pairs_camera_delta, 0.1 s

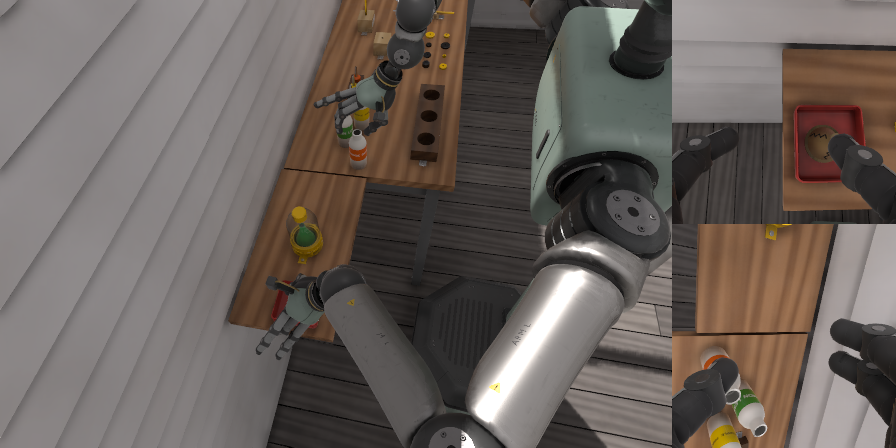R 46 -244 1035, -42 50 76, -91 -17 -39, 60, tips 0 -40 145, 23 38 146, 0 38 147, -23 103 129. L -110 179 892, -53 31 79, 27 -82 50, 59, tips 0 39 145, 23 -102 129, 0 -38 147, -23 -96 135. Base. Camera 1044, -8 -54 -84

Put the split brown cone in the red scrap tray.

done
